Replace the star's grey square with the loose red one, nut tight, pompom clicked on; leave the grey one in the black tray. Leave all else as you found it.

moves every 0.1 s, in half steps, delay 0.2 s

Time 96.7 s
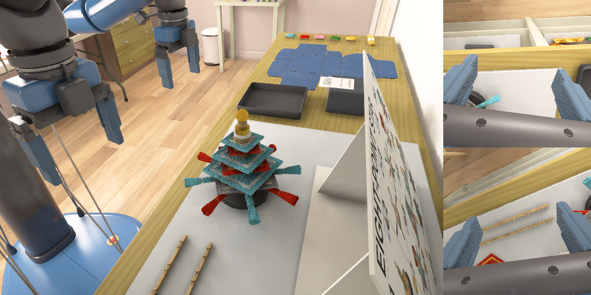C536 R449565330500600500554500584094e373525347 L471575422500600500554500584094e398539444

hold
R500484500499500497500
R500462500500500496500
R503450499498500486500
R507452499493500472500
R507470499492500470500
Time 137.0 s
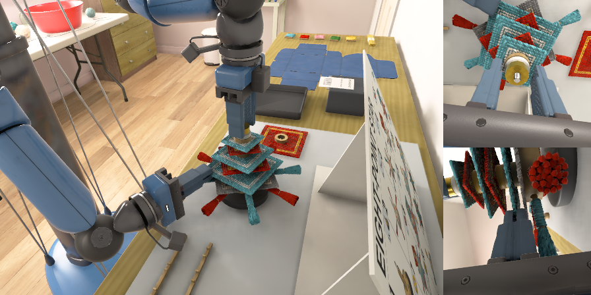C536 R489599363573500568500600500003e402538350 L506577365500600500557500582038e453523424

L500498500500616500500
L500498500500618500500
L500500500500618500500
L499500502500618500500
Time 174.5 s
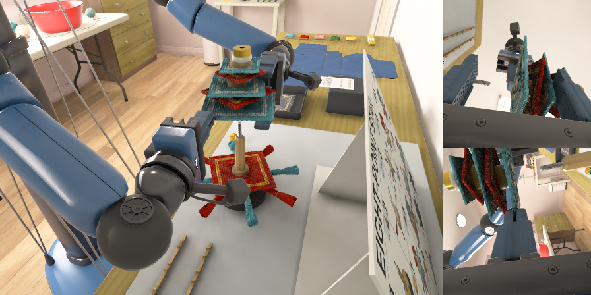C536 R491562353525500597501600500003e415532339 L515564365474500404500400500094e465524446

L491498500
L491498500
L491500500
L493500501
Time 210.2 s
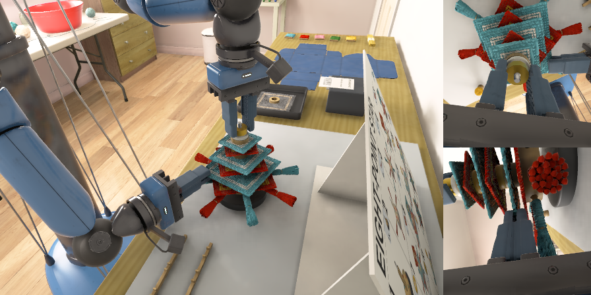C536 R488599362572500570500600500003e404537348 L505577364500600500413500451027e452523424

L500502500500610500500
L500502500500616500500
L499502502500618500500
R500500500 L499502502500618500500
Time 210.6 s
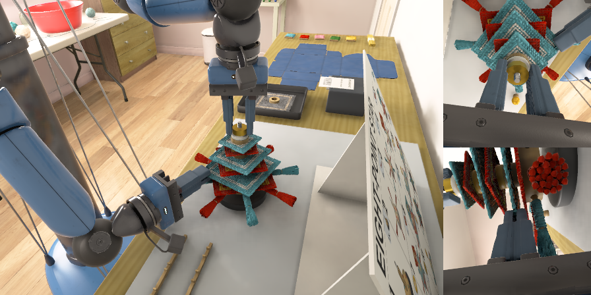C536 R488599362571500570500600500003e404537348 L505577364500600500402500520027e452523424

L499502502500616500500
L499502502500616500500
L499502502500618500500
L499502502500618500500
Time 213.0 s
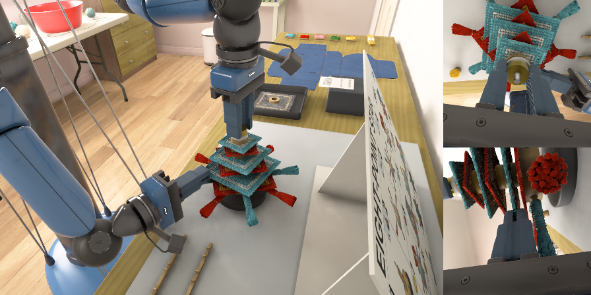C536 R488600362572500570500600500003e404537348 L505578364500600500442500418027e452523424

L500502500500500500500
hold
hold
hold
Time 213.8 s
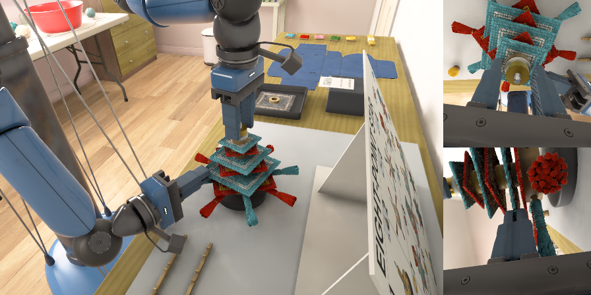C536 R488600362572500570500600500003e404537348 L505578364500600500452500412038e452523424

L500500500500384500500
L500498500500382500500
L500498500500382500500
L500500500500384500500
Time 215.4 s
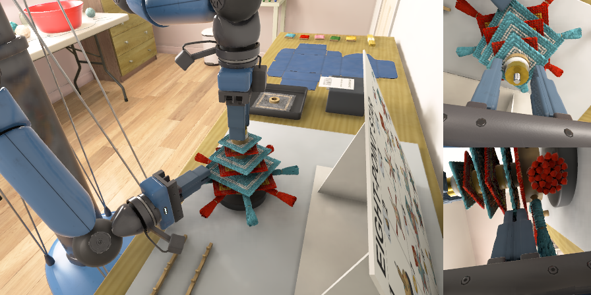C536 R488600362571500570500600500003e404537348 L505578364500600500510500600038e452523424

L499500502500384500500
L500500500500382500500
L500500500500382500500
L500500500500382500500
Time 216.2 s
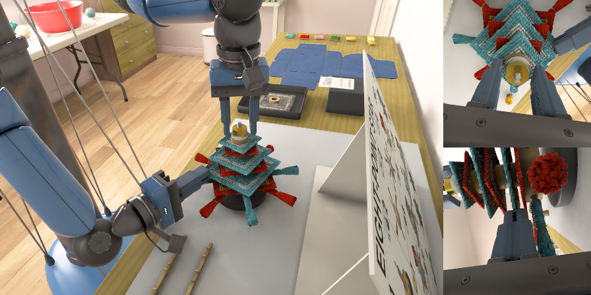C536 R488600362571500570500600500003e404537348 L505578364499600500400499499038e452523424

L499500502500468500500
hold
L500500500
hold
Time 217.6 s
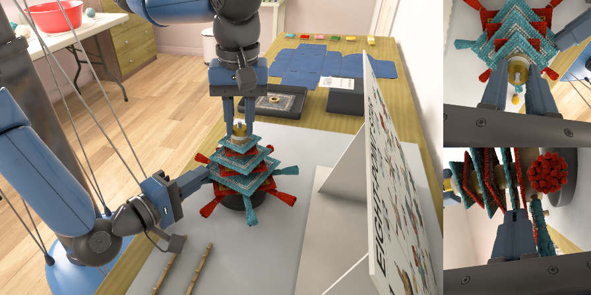C536 R488600362572500570500600500003e404537348 L505578364500600500402500519025e452523424

L498502499500602500500
L498502499500594500500
L497502501500586500500
L497502501500574500500
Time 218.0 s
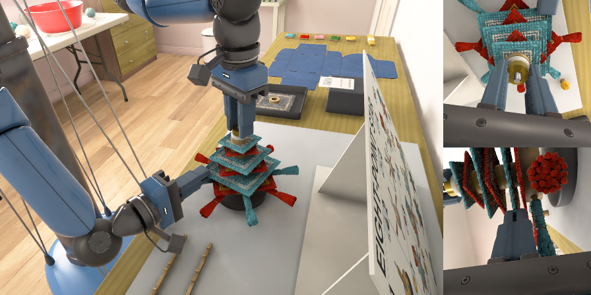C536 R488600362571500570500600500003e404537348 L505578364500600500439500579025e452523424

L497502501500564500500
L497502501500562500500
L497502501500562500500
L497502501500562500500
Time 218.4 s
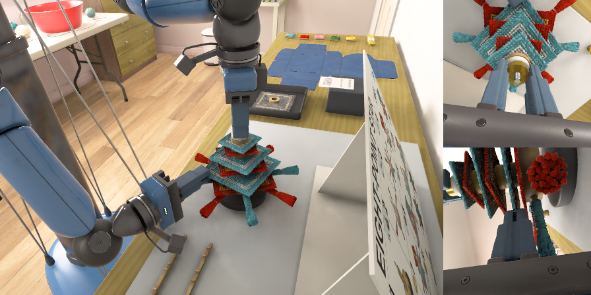C536 R488600362571500570500600500003e404537348 L505578364500600500503500600025e452524424

L499502502500562500500
L499502502500560500500
L499502502500560500500
L499502502502562501500
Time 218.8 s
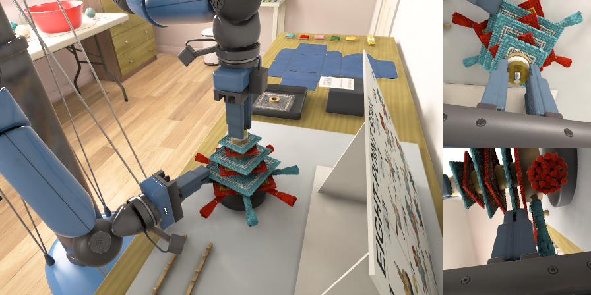C536 R488600362571500570500600500003e404537348 L505578364500600500543500590025e452524424

L499502502502562501500
L499502502500560500500
L499502502500560500500
L499502502502562501500
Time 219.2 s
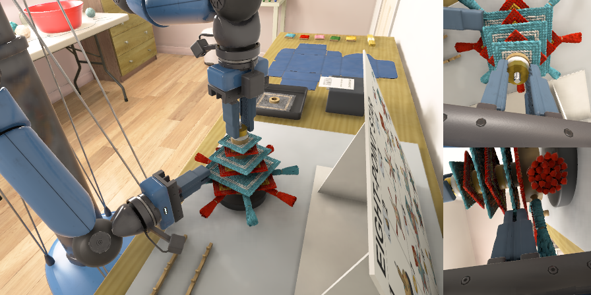C536 R488600362571500570500600500003e404537348 L505578364500600500583500556025e452523424

L499502502502562501500
L499502502500562500500
L499502502500562500500
L499502502500562500500
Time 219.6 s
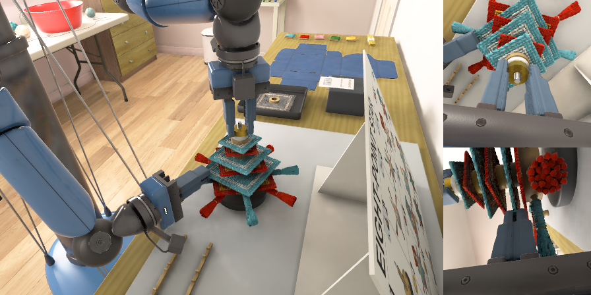C536 R488600362571500570500600500003e404537348 L505578364500600500599500513025e452523424

L499502502500562500500
L501502503500562500500
L501502503500564500500
L501502503500564500500
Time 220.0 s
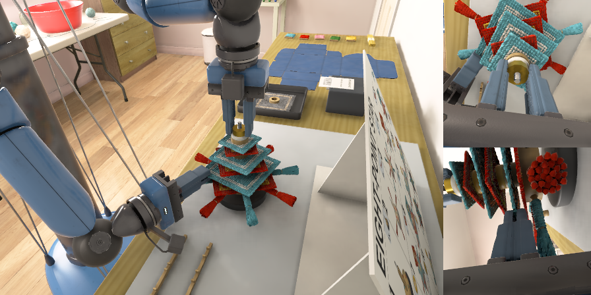C536 R488600362571500570500600500003e404537348 L505578364500600500596500473025e452523424

L501502503500560500500
L501502503501544498500
L501502503501530498500
L501502503500524500500
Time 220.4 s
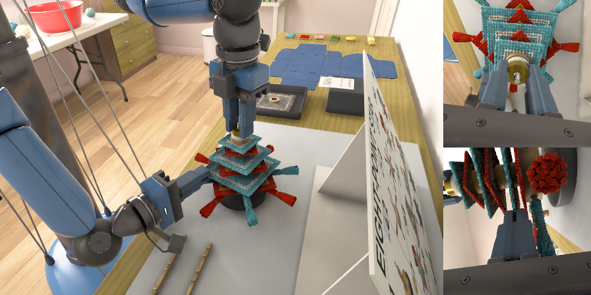C536 R488600362571500570500600500003e404537348 L505578364500600500570500428025e452523424

L501502503500522500500
L501502503500522500500
L501502503501522498500
L501502503501524498500
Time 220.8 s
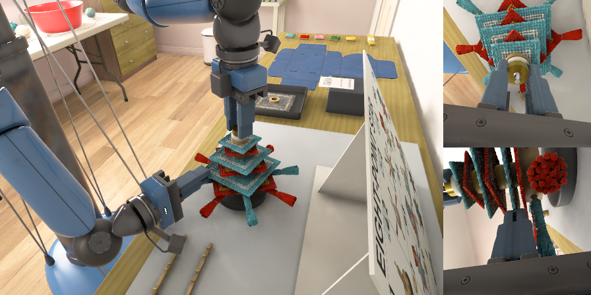C536 R488600362571500570500600500003e404537348 L505578364500600500557500418025e452523424

L501502503500524500500
L501502503500522500500
L501502503500522500500
L501502503500524500500
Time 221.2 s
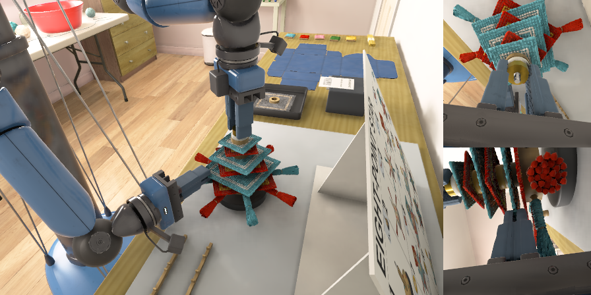C536 R488600362571500570500600500003e404537348 L505578364500600500541500409025e452524424

L501502503500526500500
L501502503500540500500
L501502503500554500500
L501502503500546500500
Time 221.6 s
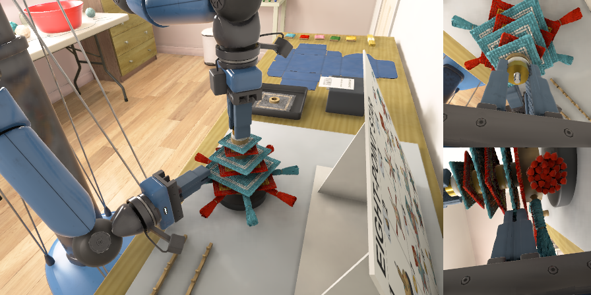C536 R488600362571500570500600500003e404537348 L505578364500600500528500404025e452524424

L502502501500530500500
L502502501500524500500
R500500500 L500500500500500500500
L500500500500490500500
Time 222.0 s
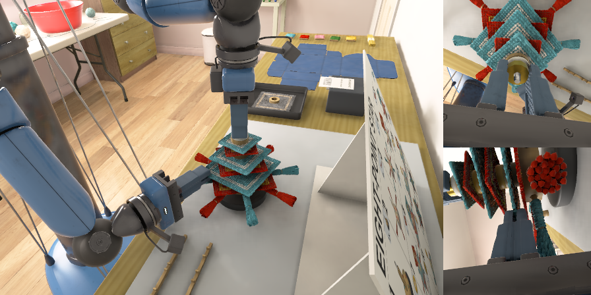C536 R488600362572500570500600500003e404537348 L505578364500600500496500400025e452523424

hold
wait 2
L500500500500496500513
hold
hold
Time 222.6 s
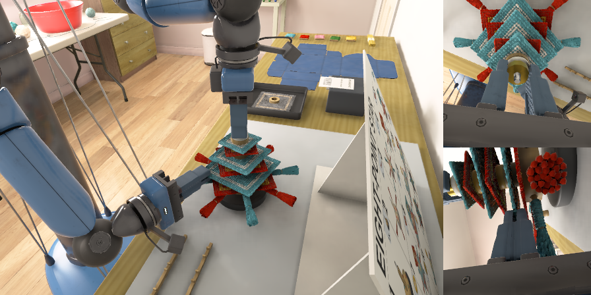C536 R488600362571500570500600500003e404537348 L505578364500600500495500400025e452523424

hold
hold
hold
R500500500500500500510 L500498500
R500500500500500500509 L501480503500498500500
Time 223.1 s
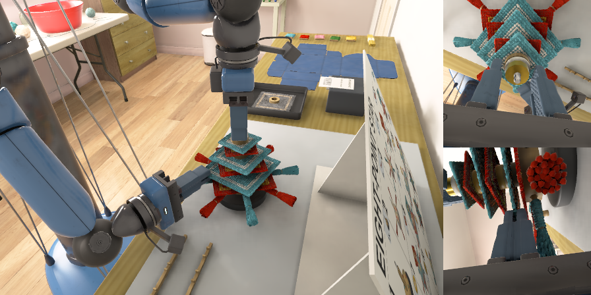C536 R488600362571500570500600500003e404537348 L505578364500600500496500400038e452523424

L500458504500494500512
L497454530500466500500
L494466564500428500500
R490498493 L493488590500404500500
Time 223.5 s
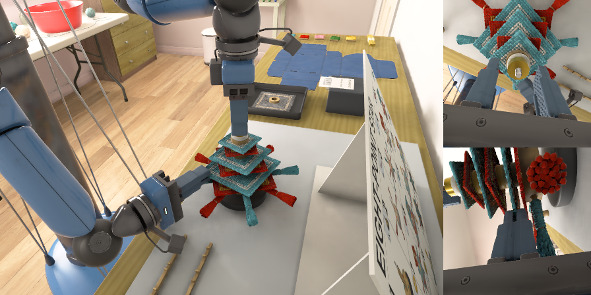C536 R488600362571500570500600500006e404537348 L505573365500600500498500400050e452523424

R478498481 L491510600502394501500
R471498473 L491536600502390501500
R470494466 L491556598500392500500
R477482456 L491576593500396500500
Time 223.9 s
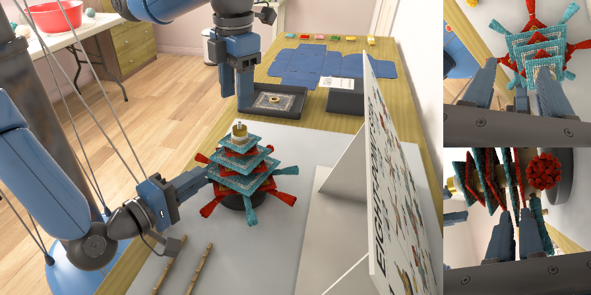C536 R485600359571500570500600500012e403538348 L504570382500600500561500420050e447531435

R487466447 L492590587502402501500
R497454445 L493596565502424501500
R502448444 L496596542500452500500
R506452450 L498580523500476500500
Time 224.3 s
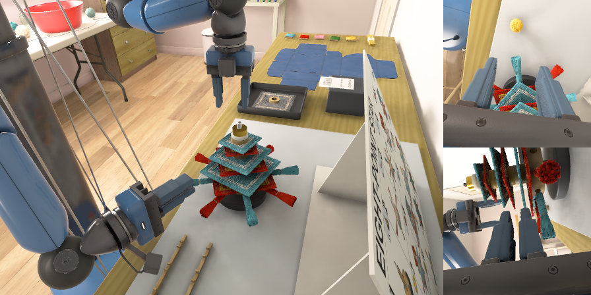C536 R480596350572500570500600500012e398538347 L502586403500600500599500488050e437537449

R505464461 L500560509501490498500
R502478477 L500536500
R502490492
L500500500
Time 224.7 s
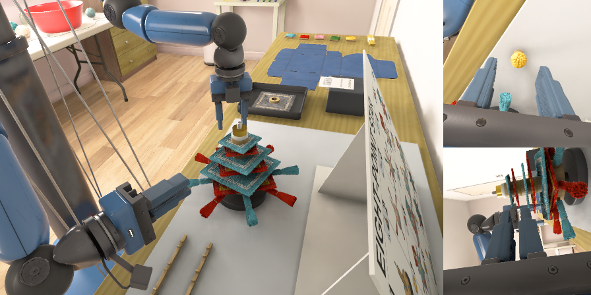C536 R481586339571500570500600500012e397538347 L501604409500600500599500512050e435538452

hold
hold
hold
L500514500500500500495
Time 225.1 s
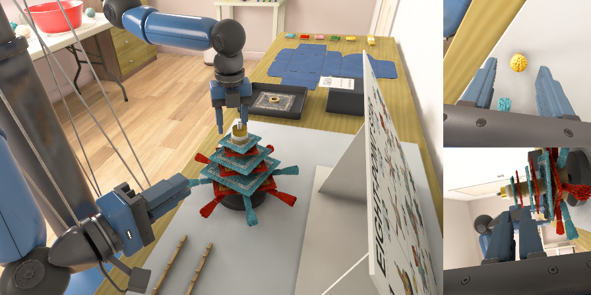C536 R481585338571500570500600500012e397538346 L501606409500600500599500512050e435538452

L502530501
L501530503
L501524503
L502522501
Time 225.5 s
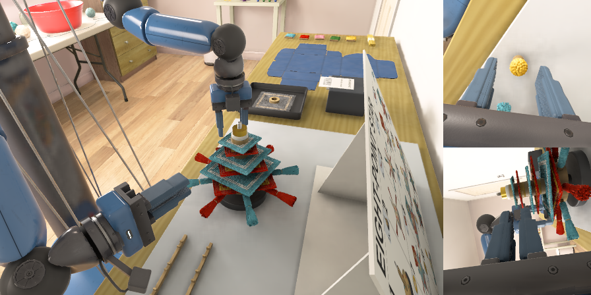C536 R481585338571500570500600500012e397538346 L501608409500600500599500512050e435538452

L500518500
L500510500
hold
hold
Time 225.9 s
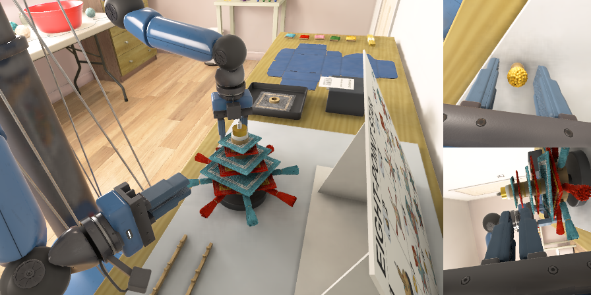C536 R481585338571500570500600500012e397538346 L502614409500600500599500512045e436538451

L500498500500500500460
L500500500500500500460
L500500500500500500460
hold
L500498500500500500460
hold
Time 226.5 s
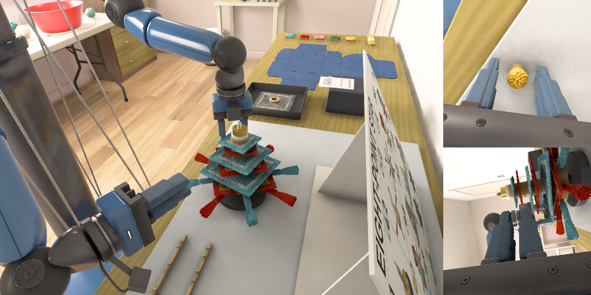C536 R481585338571500570500600500012e397538346 L502615409500600500599500512041e436537451

hold
hold
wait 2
L500474500
L500442500
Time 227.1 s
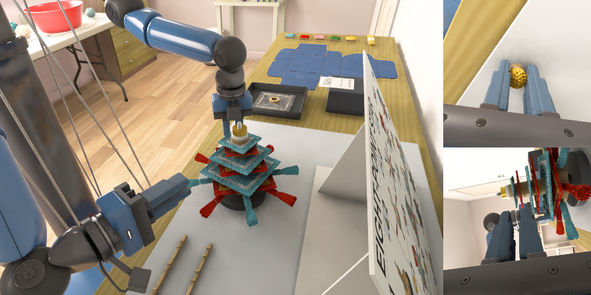C536 R481585338571500570500600500012e397538346 L502614409500600500599500512021e436537451

L501410494
L500388482
L503384457
L507390430
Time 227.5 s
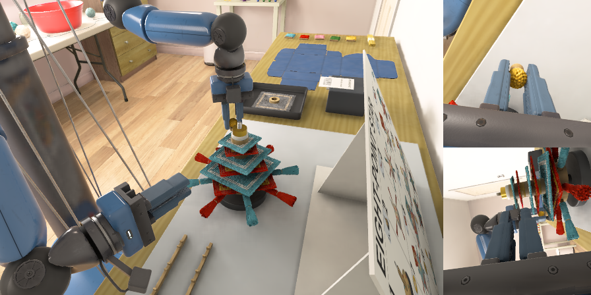C536 R481585338571500570500600500012e397538346 L502599408501600500599499512021e435538452

L508402409
L509416398
L509434396
L507450401
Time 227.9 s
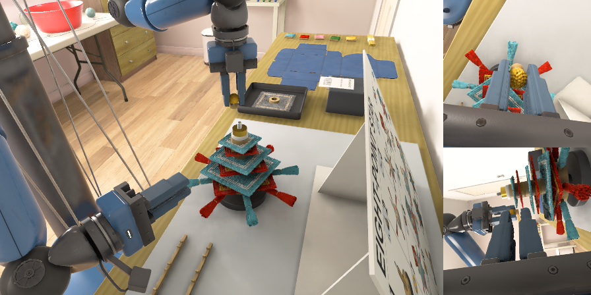C536 R481585338571500570500600500012e397538346 L503576392501600500599499512021e441535444

L506470408
L506490417
L504506444
L504512473
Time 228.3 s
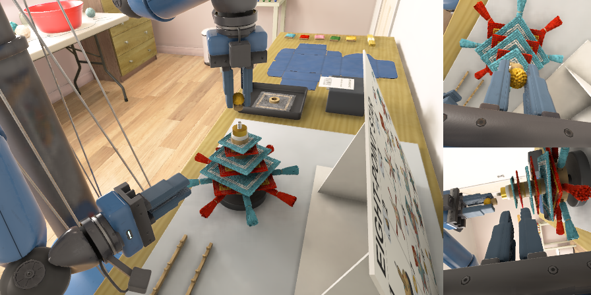C536 R481585338571500570500600500012e397538346 L505567370500600501599500512021e451526429

L502510492
L501502498
hold
hold
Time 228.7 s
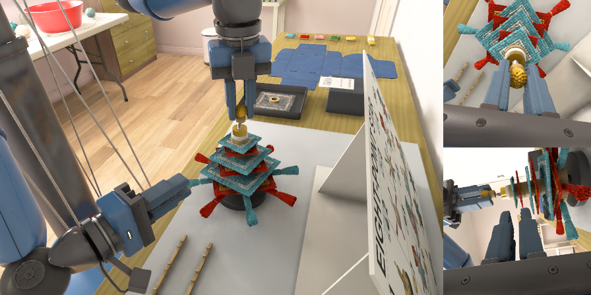C536 R481585338571500570500600500012e397538346 L506569364500600500599500512021e453523423

hold
L497502501
L495502502
L496506503
L499508502
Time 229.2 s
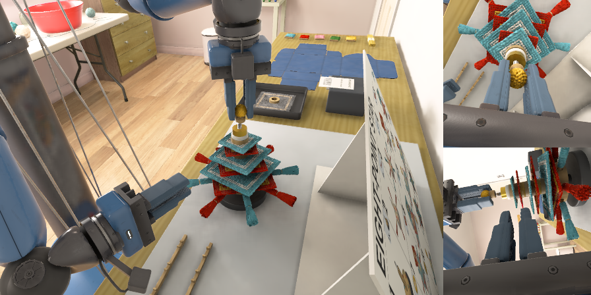C536 R481585338571500570500600500012e397538346 L506569364500600500599500512021e453523424

L500510500
L500512500
L500512500
L500510500
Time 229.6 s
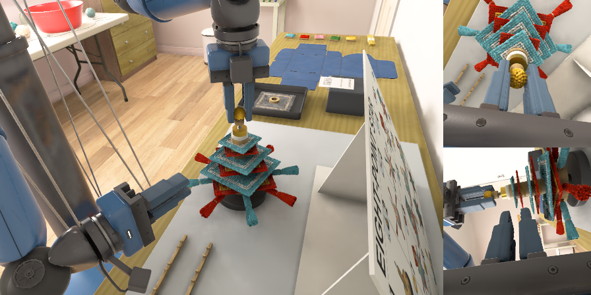C536 R481585338571500570500600500012e397538346 L505571365500600500599500512021e452523424

L500514500
L499518502
L499522502
L499526502
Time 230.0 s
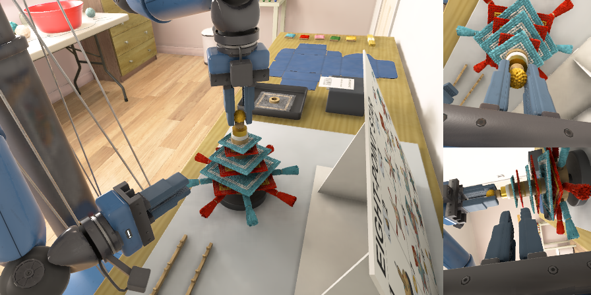C536 R481584338571500570500600500012e397538346 L505572365501600500599499512021e452523424

hold
hold
R504502497
hold
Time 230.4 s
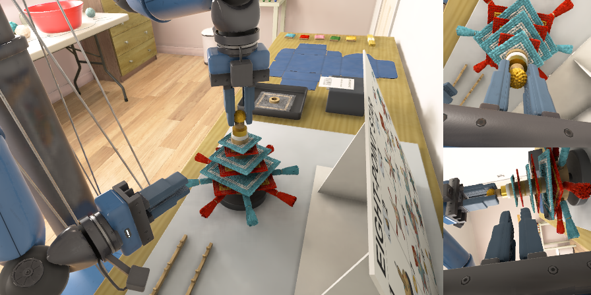C536 R481584338571500570500600500012e397538346 L505572365501600500599500512021e453523424

hold
L499514502
L499504502
L497500501
L497496501
hold
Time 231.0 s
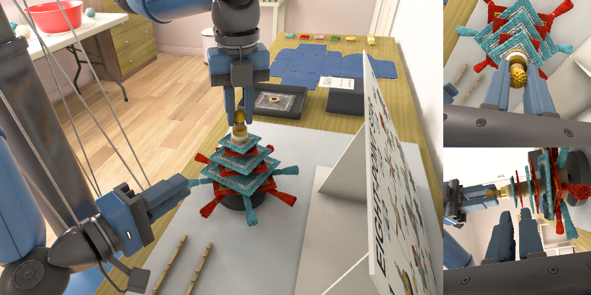C536 R481585338571500570500600500012e397538346 L505572365500600500599500512021e452524424

hold
L497498501
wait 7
R500500500500500500538 L499498502500500500529
hold
R497498501
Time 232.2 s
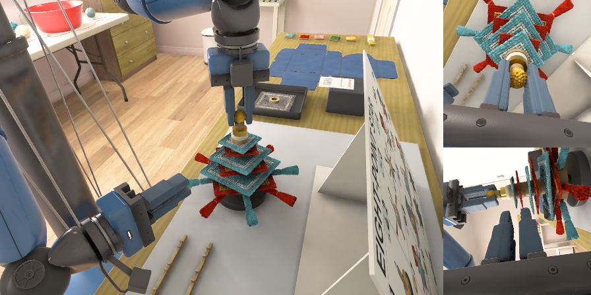C536 R481585338571500570500600500012e397538346 L505572365500600500599500512021e452524424

hold
hold
L500500500
R499500497 L500496500
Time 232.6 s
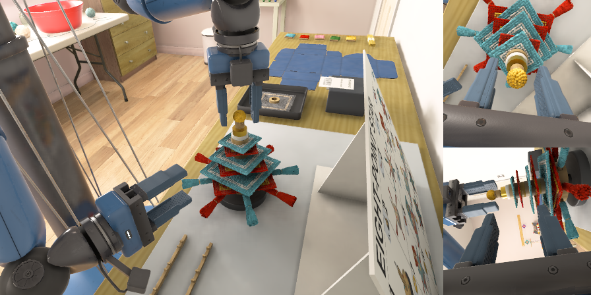C536 R481585338571500570500600500050e397538346 L505572365500600500599500512050e452524424

R490498489 L500478500
R481494480 L497460505496500498500
R474490476 L493454530488500488500
R472490476 L485456555480500477500
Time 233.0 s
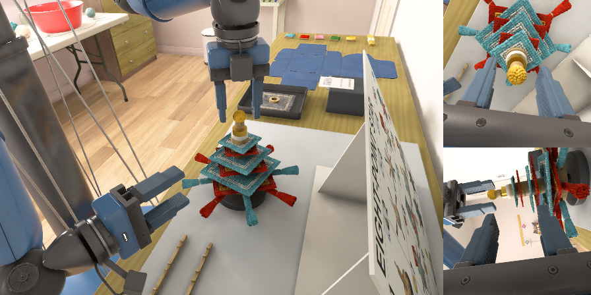C536 R480584337571500570500600500050e397538346 L505570365500600500599500512050e452523424

R474490479 L481466573475500473500
R479492483 L482478576474500470500
R488496492 L485486559479500475500
L490492540485500484500
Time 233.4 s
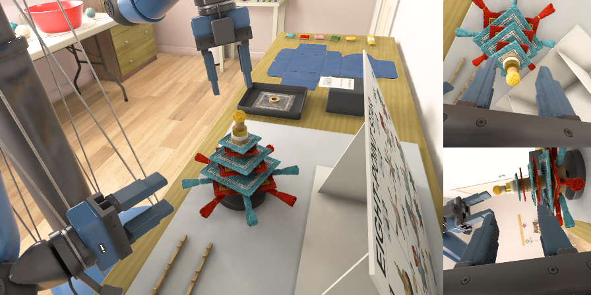C536 R474582331572500570500600500050e395538345 L502560377517597484598485513050e443533437

L496496518493500492500
hold
hold
hold
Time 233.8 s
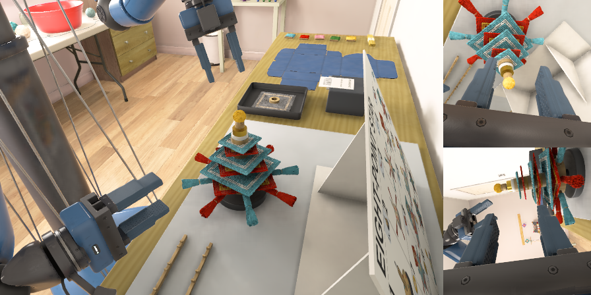C536 R473582330571500570500600500050e395538345 L500558385528593474596476515050e432538449

hold
L499500502
hold
hold
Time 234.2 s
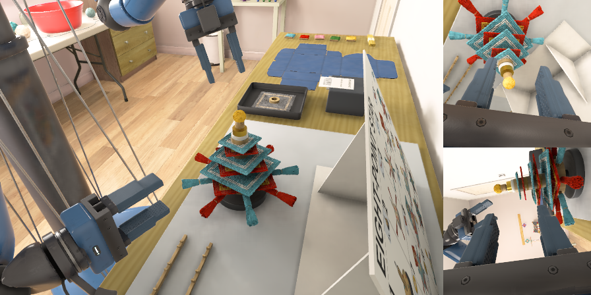C536 R473582330571500570500600500050e395538345 L500559384528593475596475515050e432538449

hold
hold
hold
hold
hold
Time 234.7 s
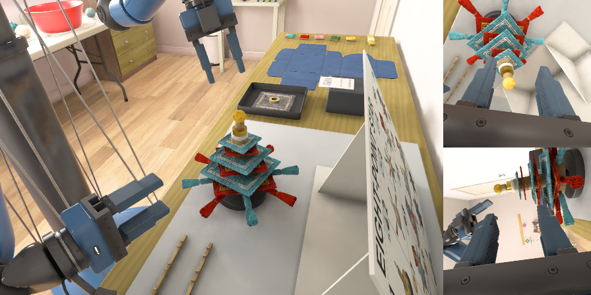C536 R473582330571500570500600500050e395538345 L500559384528593475596475515050e432538449

hold
hold
hold
hold
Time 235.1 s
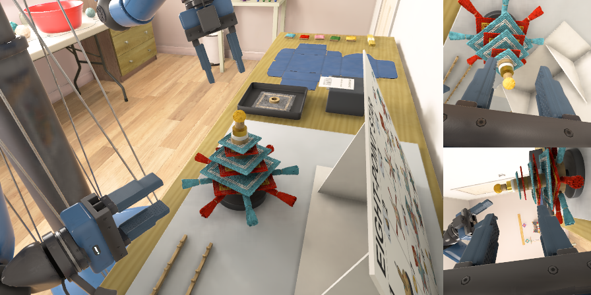C536 R473582330571500570500600500050e395538345 L500559384528593475596475515050e432538449

hold
hold
hold
hold
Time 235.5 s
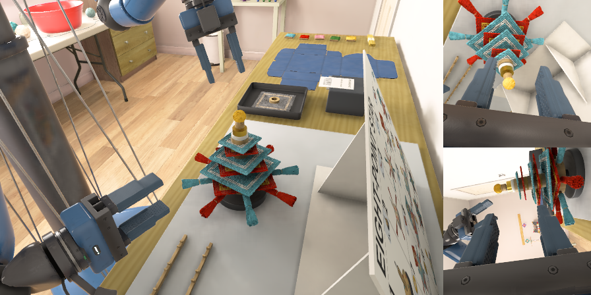C536 R473582330571500570500600500050e395538345 L500559384528593475596475515050e432538449

done
